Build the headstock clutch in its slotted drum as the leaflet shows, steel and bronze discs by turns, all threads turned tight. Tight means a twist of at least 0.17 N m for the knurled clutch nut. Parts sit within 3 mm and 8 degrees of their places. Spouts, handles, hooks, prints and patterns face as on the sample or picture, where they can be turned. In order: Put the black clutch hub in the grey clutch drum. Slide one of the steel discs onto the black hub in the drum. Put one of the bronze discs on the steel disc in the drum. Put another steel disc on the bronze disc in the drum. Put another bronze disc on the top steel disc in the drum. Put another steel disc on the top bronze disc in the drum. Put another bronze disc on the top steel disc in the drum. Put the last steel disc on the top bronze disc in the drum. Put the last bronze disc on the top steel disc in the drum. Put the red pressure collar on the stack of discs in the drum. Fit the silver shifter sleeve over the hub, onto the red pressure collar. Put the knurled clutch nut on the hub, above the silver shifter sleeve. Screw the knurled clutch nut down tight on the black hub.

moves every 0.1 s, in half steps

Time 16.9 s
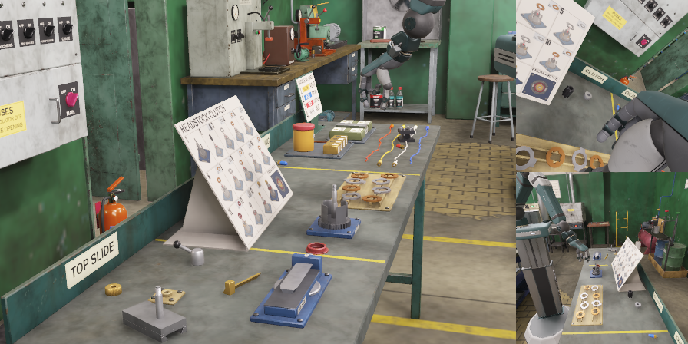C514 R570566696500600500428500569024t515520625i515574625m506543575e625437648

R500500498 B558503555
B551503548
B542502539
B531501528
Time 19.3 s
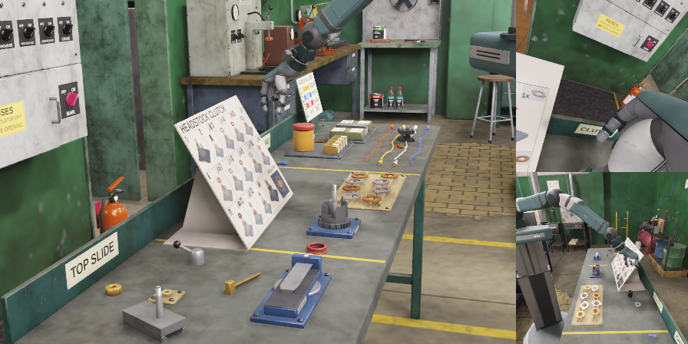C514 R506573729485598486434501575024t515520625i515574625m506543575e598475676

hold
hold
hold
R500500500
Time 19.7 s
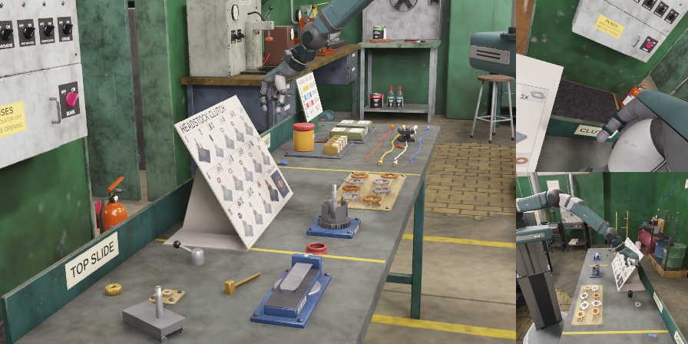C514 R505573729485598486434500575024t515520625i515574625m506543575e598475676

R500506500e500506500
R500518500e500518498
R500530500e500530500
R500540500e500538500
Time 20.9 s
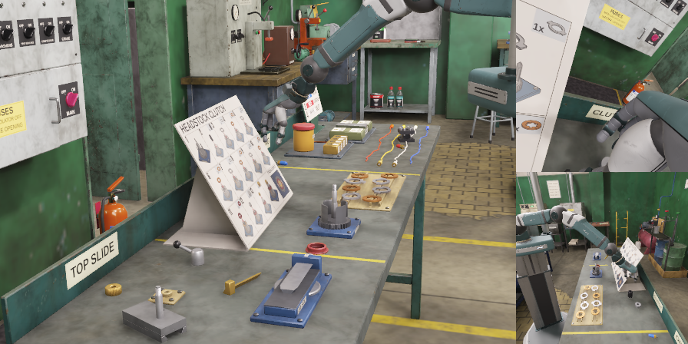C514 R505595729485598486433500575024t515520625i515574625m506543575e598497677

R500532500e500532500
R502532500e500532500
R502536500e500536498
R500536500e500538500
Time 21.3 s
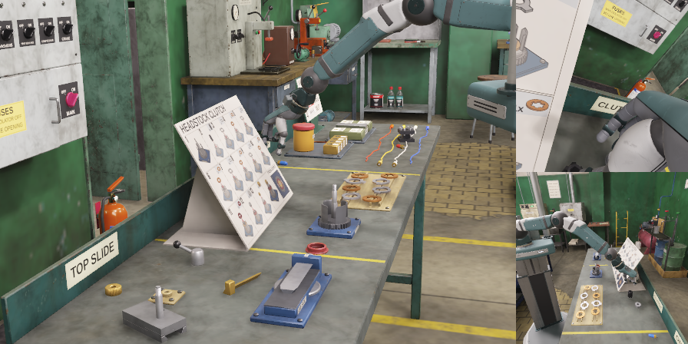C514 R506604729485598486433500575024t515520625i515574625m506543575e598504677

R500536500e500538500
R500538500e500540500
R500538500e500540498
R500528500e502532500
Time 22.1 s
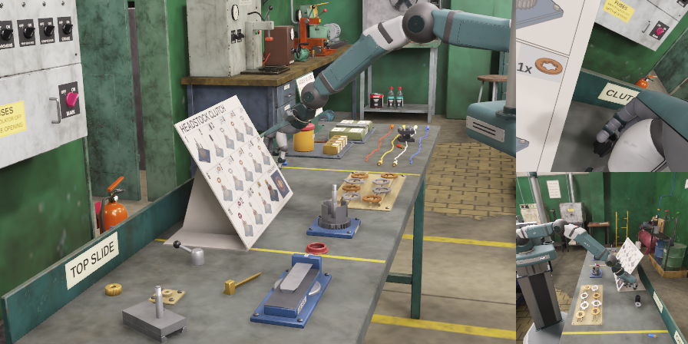C514 R506613729485598486434500575024t515520625i515574625m506543575e598515676

hold
hold
B504500500
B515500500
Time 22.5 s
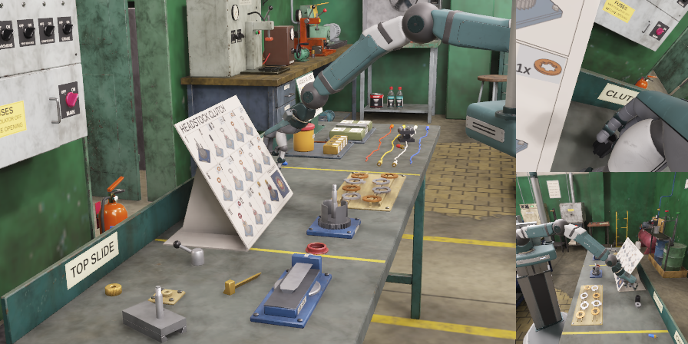C514 R505613729485598486433500575024t515520625i515574625m506543575e598515677

B528500500
B533500499
B527500499
hold
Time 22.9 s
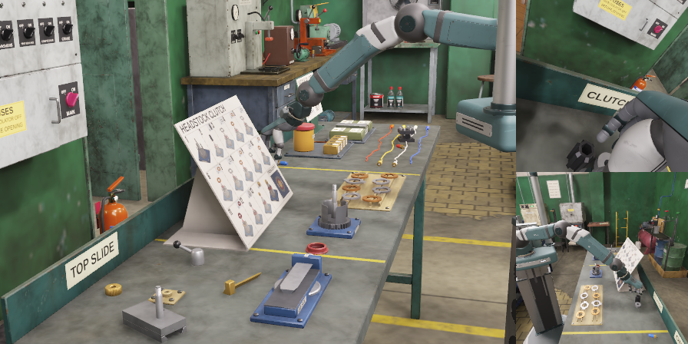C514 R503614742485598486433501575024t515520625i515574625m506543575e596515689

hold
hold
hold
hold
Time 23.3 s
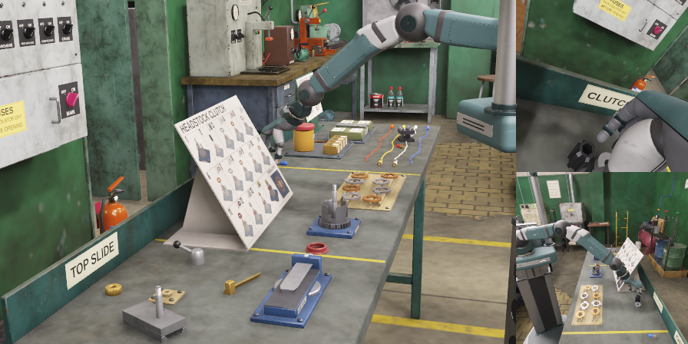C514 R504613742485598486434500575024t515520625i515574625m506543575e596515689

hold
hold
hold
hold
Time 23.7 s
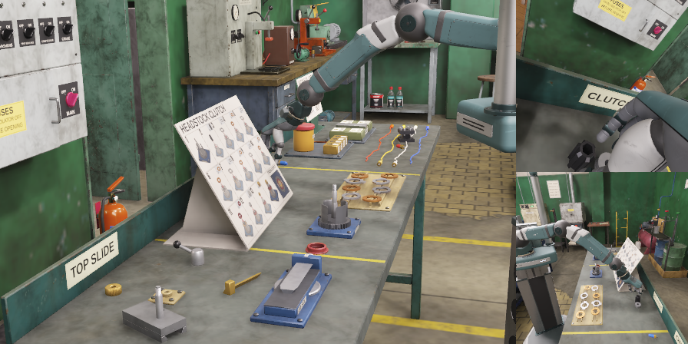C514 R504613741485598486433500575024t515520625i515574625m506543575e596515689

R487510507
R476518511
R480526510
R491528506
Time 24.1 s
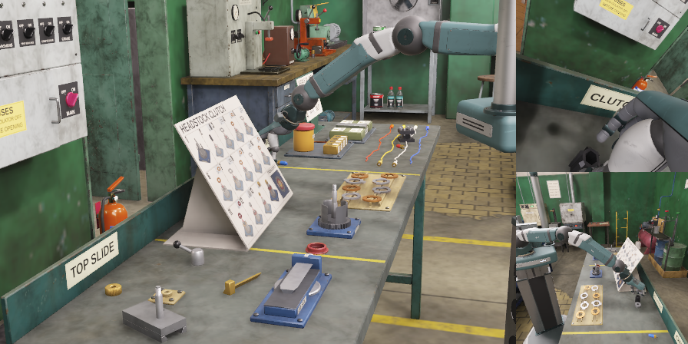C514 R500618743485598486433501575024t515520625i515574625m506543575e595523690

R498528502
R500524500
R500514500
hold
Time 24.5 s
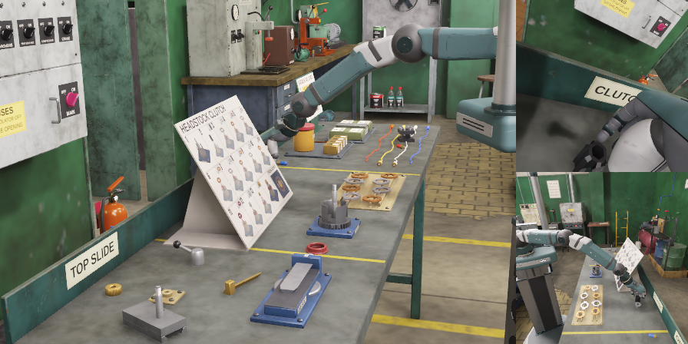C514 R499622743485598486433500575024t515520625i515574625m506543575e594528690

hold
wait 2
Rt500507500i500495500
hold
Rt500507500i500495500
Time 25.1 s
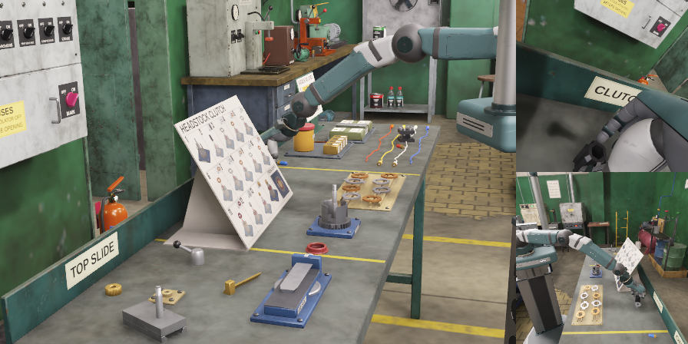C514 R500622743485598486433500575017t515524625i516571626m506543575e594528690

Rt500506500i500495500
Rt500505500i500495500
Rt500505500i500495500
Rt500502499i500497499m500500499
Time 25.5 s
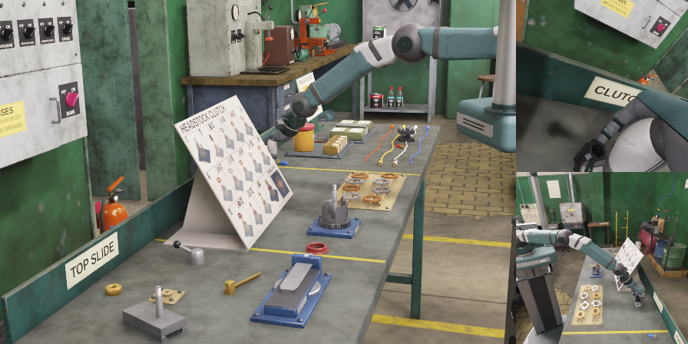C514 R500622743485598486433500575011t515529625i515567626m506543575e594528690

R500502500t500505498i500495498m500500497
hold
Rt500506499i500494499m500500497
Rm500500497
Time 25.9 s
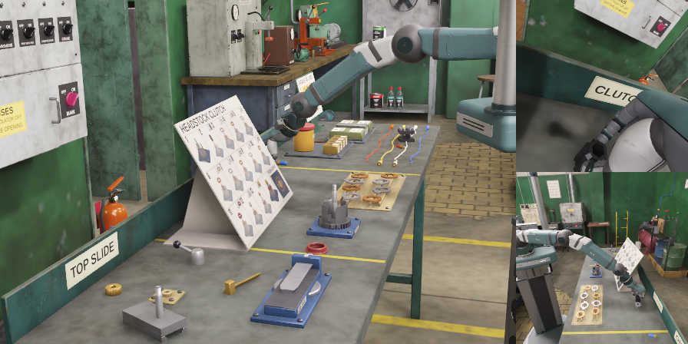C514 R500622743485598486433500575010t515529624i515566625m506544572e594528690

Rm500500497
Ri501495499
R500484500
R500456500
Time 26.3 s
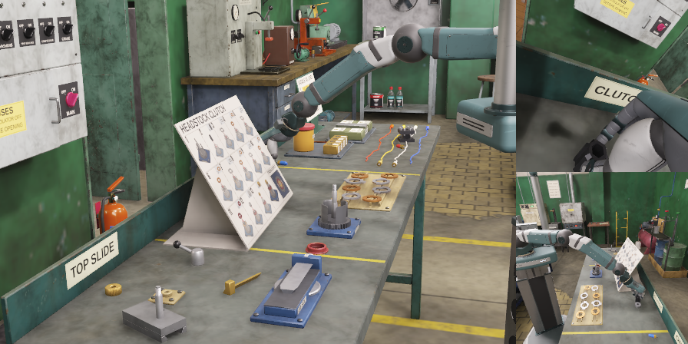C514 R500621743485598486433500575010t515529625i515566626m506544569e594527690

R507430493
R520416479
R535418460500498500500
R548430443
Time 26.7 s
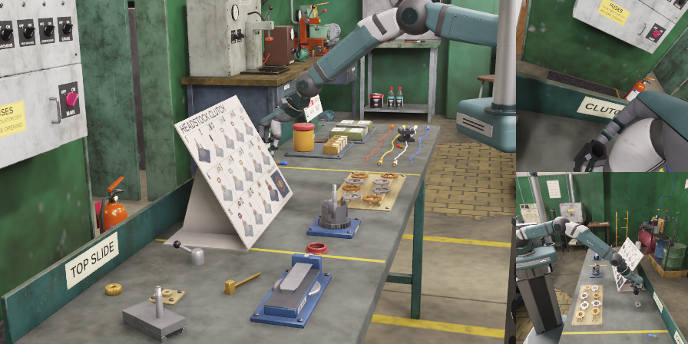C514 R504605739484598486433500574010t515529625i515566626m506544569e597507687

R557444429500496500500
R559452420500494500500t501507499i501494499m500500499
R554460413498494498500t501507498m500500498
R548468406498492498500
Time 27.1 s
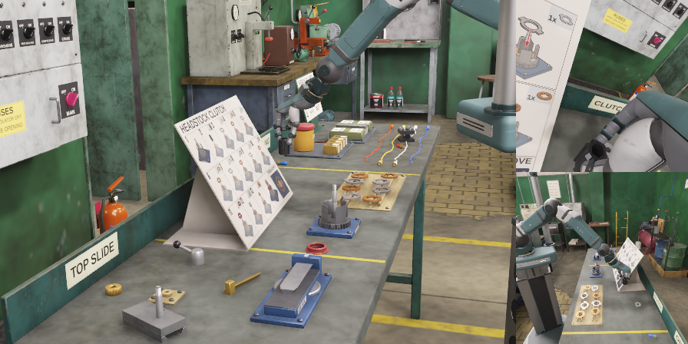C514 R516594723484598485430499572010t515530625i515566626m507544568e604485679

R541478400500488498500t500507498
R534488397500486498500
R527494392498486500500
R523498391498486500500
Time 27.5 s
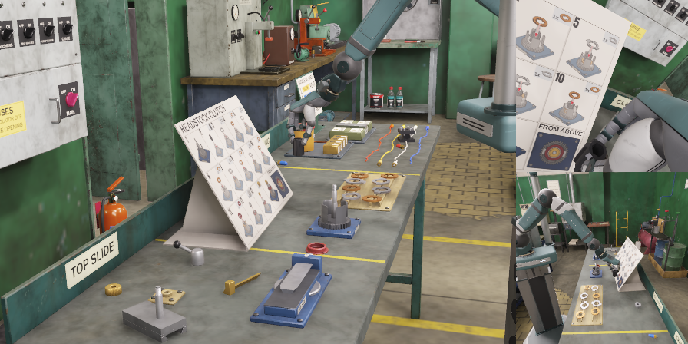C514 R524591701485598484424499565010t515530624i515566626m507544567e609474670

R522498389498484498500
R524498389498482498500
R524500389498482500500
R523500391498482500500
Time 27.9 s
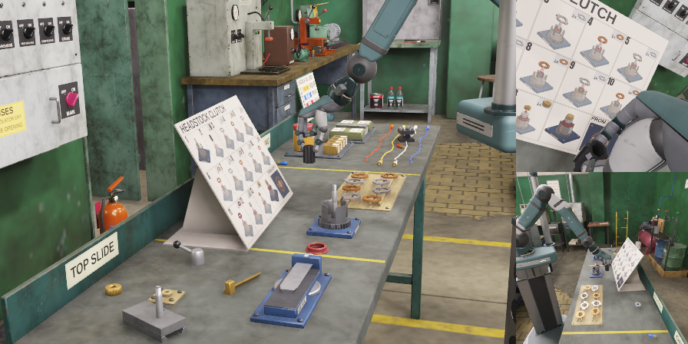C514 R530591677487597481416500555009t515530624i515566626m507544567e612469660

R524498391498480500500
R526500390500480500500
R529500394498480500500
R532500395498480498500
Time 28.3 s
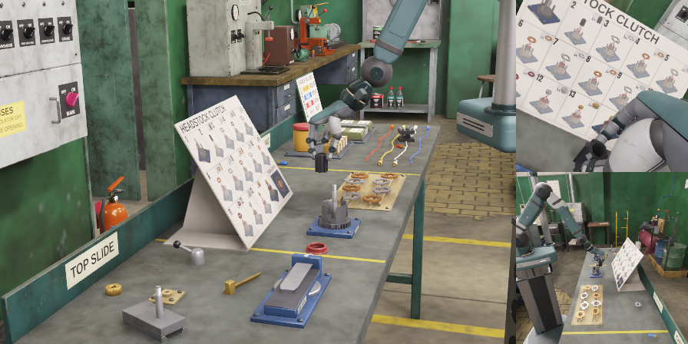C514 R536591655490597479409500542009t515530624i515566626m507544567e614465651

R530500408498482500500
R526500427498486500500
R517498454500490500500t501506499i500493498m500501499
hold
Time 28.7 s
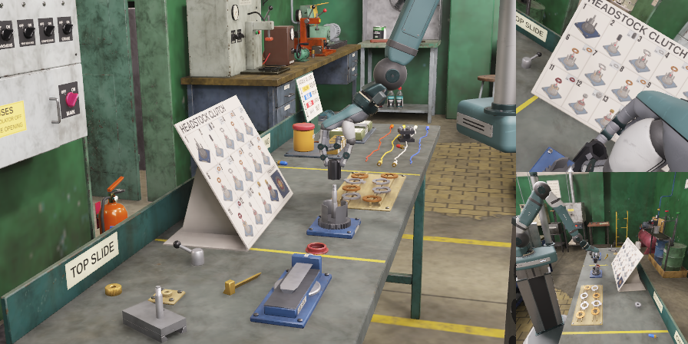C514 R541591640492597478405500532010t515530624i515566626m507544567e616463645

R501500494
R499500496
hold
hold
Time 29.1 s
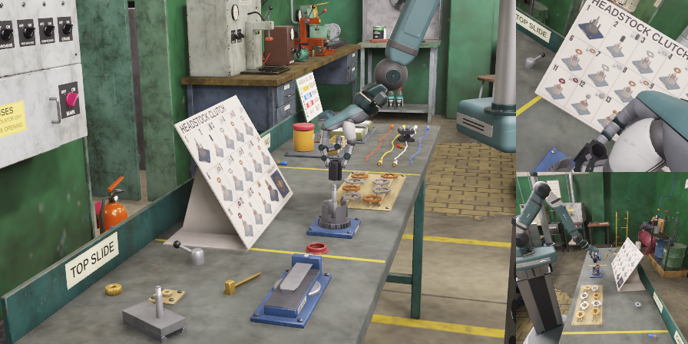C514 R541591639493597478405500531010t515530625i515565626m507545566e616464644

R500510498498502500500
R497522496
R497526496
R500524498
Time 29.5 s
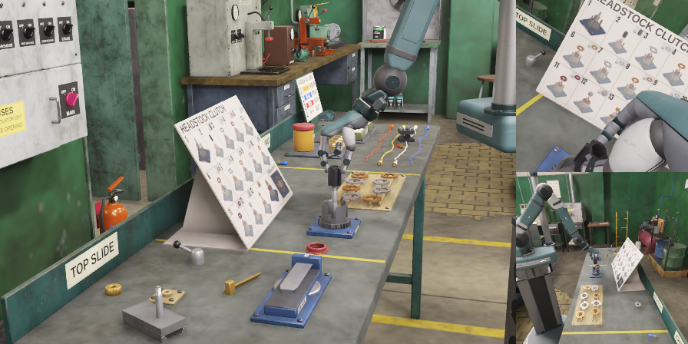C514 R541594638492597477405500532010t515530625i515565626m507545566e613466644

R500526500
R500532500
R500532500
R500532500
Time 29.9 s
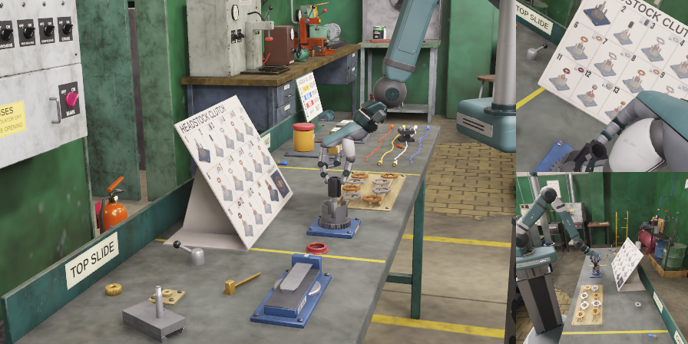C514 R541601638492597477405500532010t515530625i515565626m507545566e607470644

R502530500
R502528500
R500530500
R500530500
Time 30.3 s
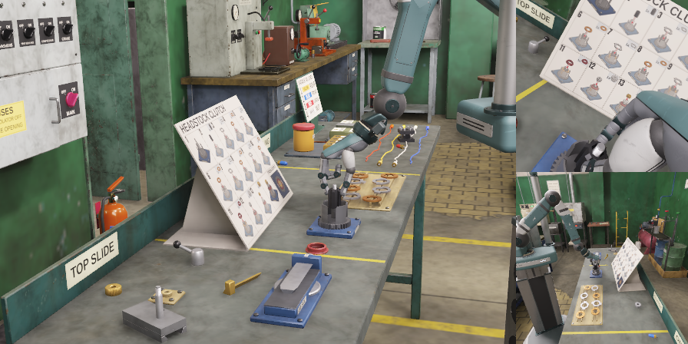C514 R541609638492597477405500532010t515530625i515565626m507545566e603476644

R500530500
R502526500
R502516500
hold
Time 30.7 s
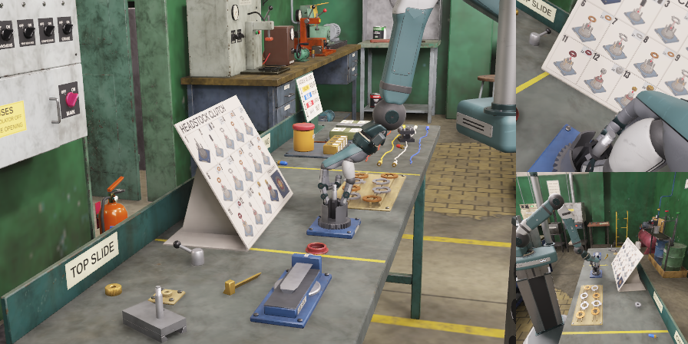C514 R541614638492597477405500532010t515530625i515566626m507545566e599480644

hold
hold
Rt501503499i501497499
Rt499500500i500500501
Rt500498500i500502500
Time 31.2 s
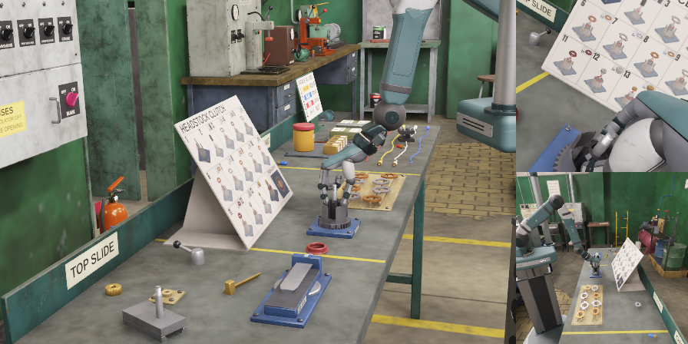C514 R541614638492597477405500532012t515529625i515567626m507545566e599480644

Rt500496500i500504500
R500500500t500488500i500510499m500500502
Rt500479499i500520499m500499505
Rt500484499i500514499m500500506
